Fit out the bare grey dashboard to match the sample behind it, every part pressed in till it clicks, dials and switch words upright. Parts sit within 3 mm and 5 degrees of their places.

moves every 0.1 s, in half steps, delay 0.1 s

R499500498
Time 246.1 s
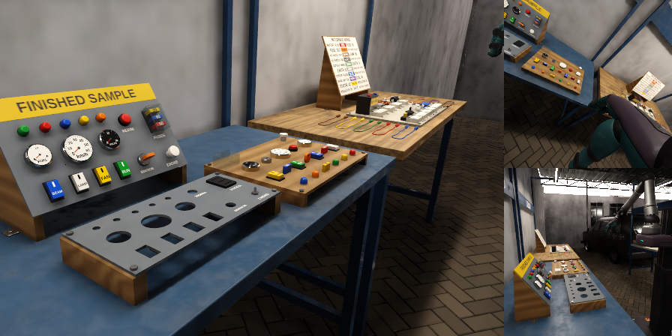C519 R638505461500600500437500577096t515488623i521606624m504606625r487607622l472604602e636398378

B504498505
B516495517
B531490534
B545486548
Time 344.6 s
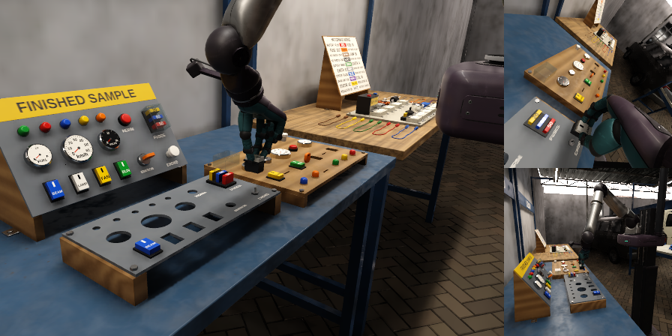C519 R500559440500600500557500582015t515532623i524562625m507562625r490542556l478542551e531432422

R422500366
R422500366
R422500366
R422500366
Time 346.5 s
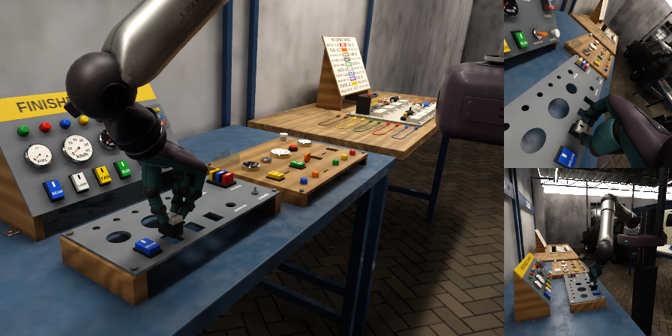C519 R468568389500600500557500582015t515532623i524562625m507562625r490542556l478542551e512456394

hold
R503498503t504527489r500501500
hold
hold
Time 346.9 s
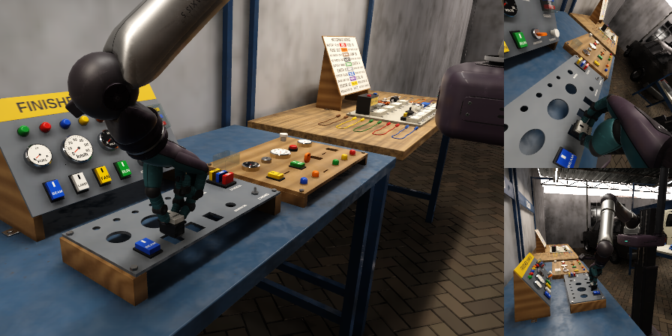C519 R469568390500600500557500582015t515532624i524562625m507562625r490543556l478542551e512455395

hold
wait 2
R502504499504502498500
R501510497507502497500
R501518497
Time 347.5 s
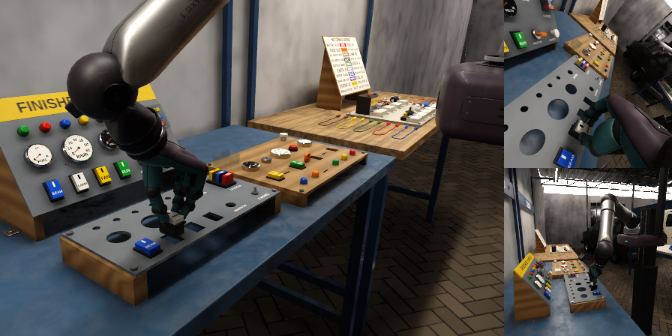C519 R469569390501600501558499581015t516532624i524562625m507562625r490543556l478542551e511456394

R502520499
R503514501502500499500
hold
hold
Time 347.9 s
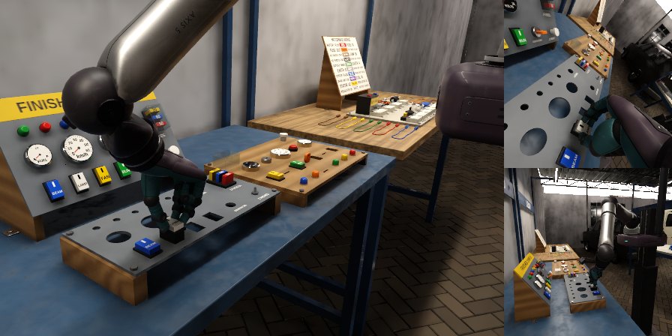C519 R469571390502600503558497581015t516532624i524562625m507562625r490543556l478542551e511459393

hold
hold
R503512501
R503524501
R503530501
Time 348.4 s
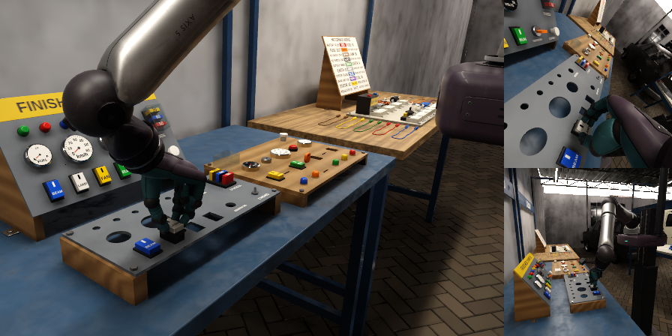C519 R469573390502600503558496581015t516532624i524562625m507562625r490543556l478542551e510461393

R503528501
R503522501
R503520501
hold
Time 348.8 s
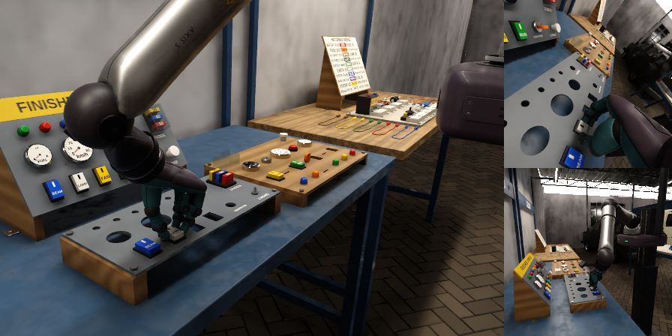C519 R469575390502600503558496581015t515532623i524562625m507562624r490543556l478542551e510463392

hold
R503518501t503528489
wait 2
R503510501t502515496i499493498m499493498
R503504501t501500500i500499500m500499500
R503502501t500498500i500502500m500502500
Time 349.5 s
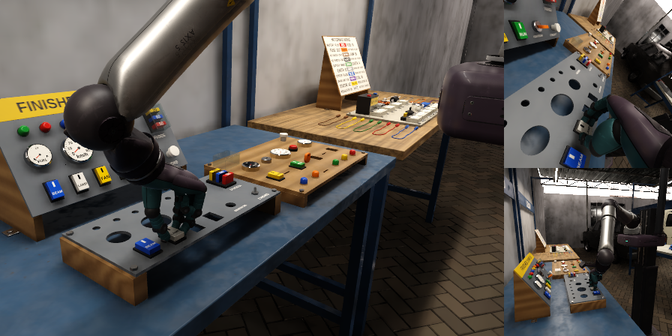C519 R469576390502600503558496581015t515531624i524562625m506562624r490543556l478542551e510463392

R503498501t500496500i500504500m500504500
R503484501t500496500i500505500m500505500
R505468502
R515450518t500497500m500502500r500499502l500499501
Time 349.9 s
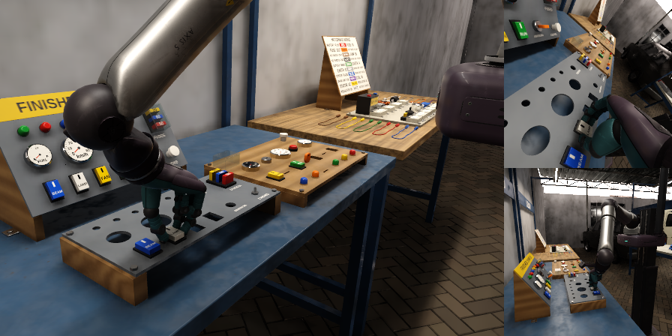C519 R468575390502600503558496581024t515527624i524566625m506567624r490543556l478542551e510462393

R527440540i500501500r500497503l500498504
R544446572t500499501m500501501r500498506l501497504
R558460599r500499505l501499505e530428561
R568476616498500501500i499501500e532436567
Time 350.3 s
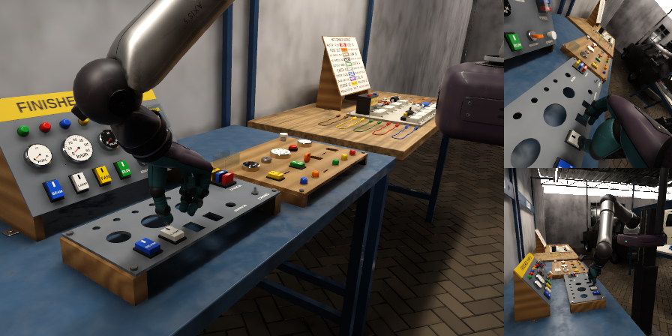C519 R472567396501600503558497581028t515525624i524568625m506568625r490540561l478539555e514452399

R572488625r500500502l500500503e535442568
R574494629r500500502
R576498628r500500502l500500502
R576498628498500501500r500500502
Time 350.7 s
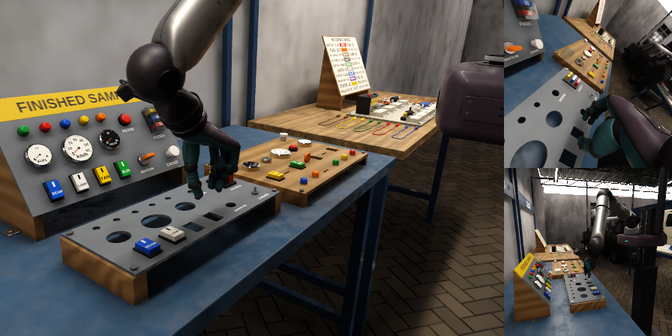C519 R481565413501600502558498582028t515525625i523569625m506569625r490540564l478539558e518445407

R576498628
R576498628r500500501
R576498628
R576498628498500501500e542476558
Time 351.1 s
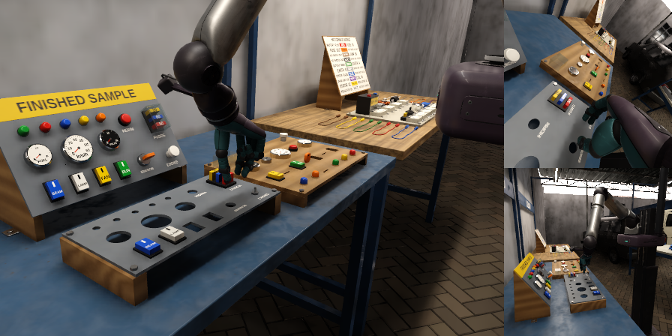C519 R494565435500600501558499582028t515525625i523569625m506569625r490540566l478539559e526438421

R576500628
R576502628
R573508627
R570528620
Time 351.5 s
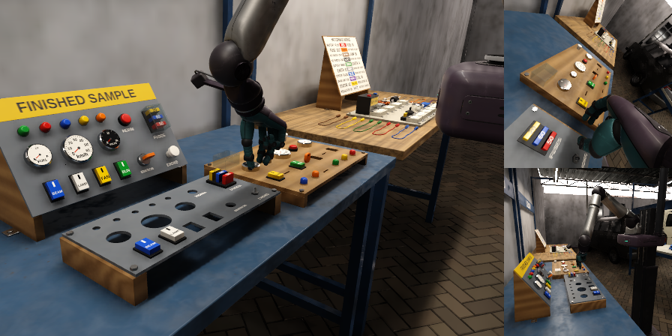C519 R506565455500600500558500582028t515525625i523569625m506569625r490541566l478539559e532435430

R561546604
R545562574
R526566543
R513556518
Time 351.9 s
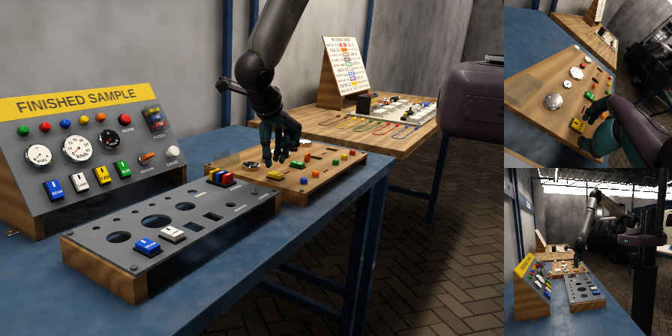C519 R514571469500600500558500581028t515525625i523569625m506569625r490541566l478539559e534439436

R507538506
R503520501
hold
hold
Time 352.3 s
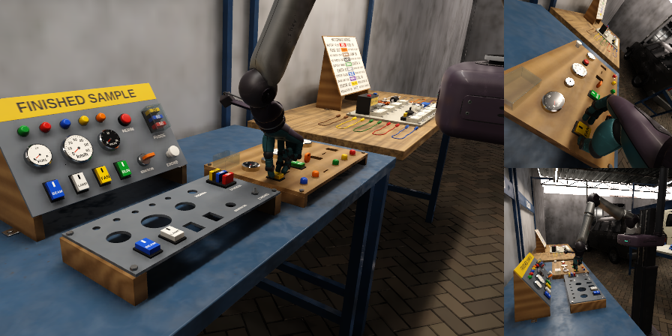C519 R515578471500600500558499582028t515525625i523569625m506569625r490541566l478539559e532445438

hold
R503500501498500501500
hold
hold
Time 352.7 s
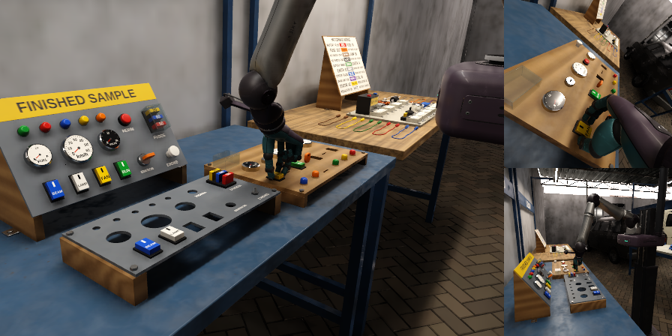C519 R515579471500600500558500582028t515525625i523569625m506569625r490541566l478539559e532445438

hold
Rt500506500i500495500m500495500
hold
Rt500506500i500495500m500495500
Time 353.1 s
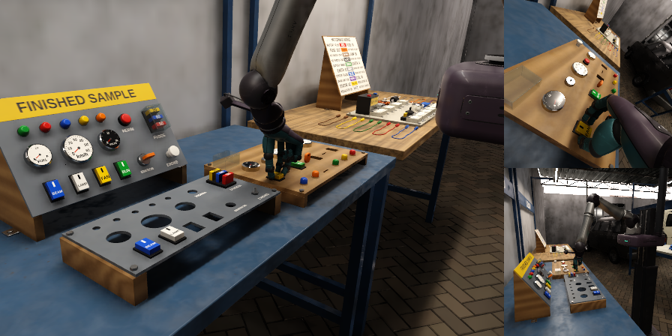C519 R515579472500600500558500582021t515529625i523565625m506565625r490541566l478539559e532445439

Rt500502500i500495500m500495500
Rt500500499i500495500m500494500
Rt501507498i500498499m500497499
Rt502520493i499494497m499494496r500500498l501500498
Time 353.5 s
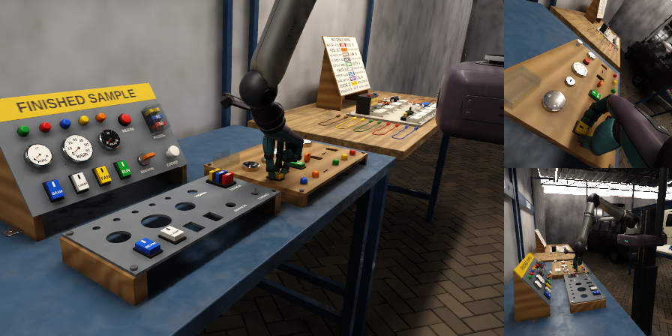C519 R515579472500600500558500582018t515528625i524561626m507561626r490541566l478539559e532445439

Rt504532488i498490496m499490494r500500497
Rt504532487i498486495m499486493l501500497
R502496499t504530488r500500497
R504490498i498485495r500500497l500500498
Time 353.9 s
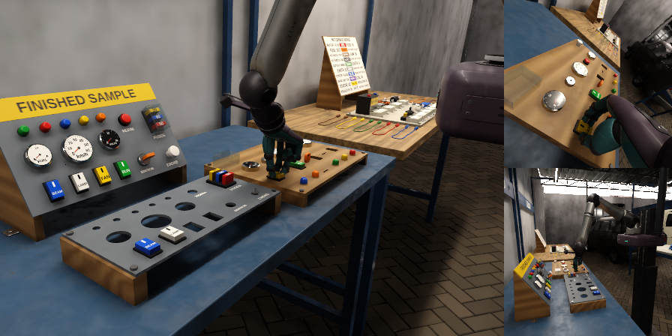C519 R515579471500600500558500582015t515532624i524563625m506563625r490540563l479539556e532445439

R504482498l500500498
R502472499r500500497l500500498
R503462501
R502450499r500501497l500501498e516462486
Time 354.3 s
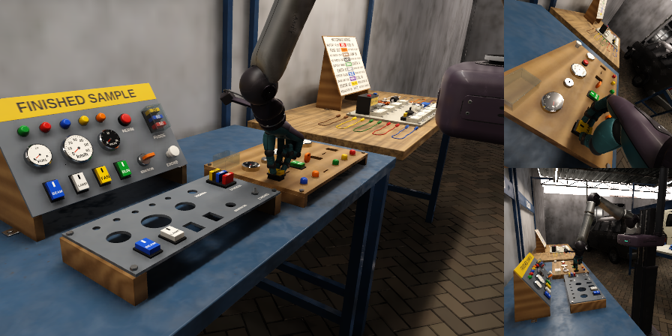C519 R515575471500600500558500582015t515532624i523563625m506563625r490540559l479540554e534442438

R499436492
R490424478
R474424448r499501498l500501499
R458434418
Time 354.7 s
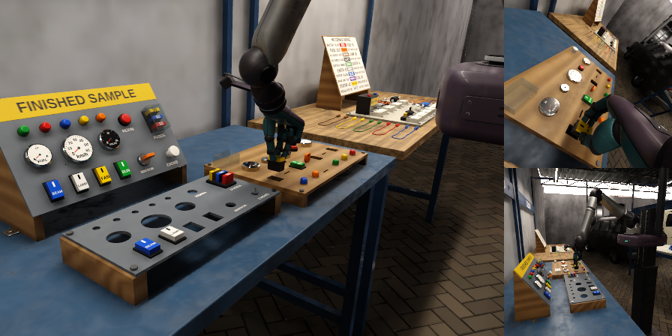C519 R514566470500600500558500582015t515532624i523563625m506563625r490541557l479541552e536436436

R444456391
R436474379
R434488374
R433494372
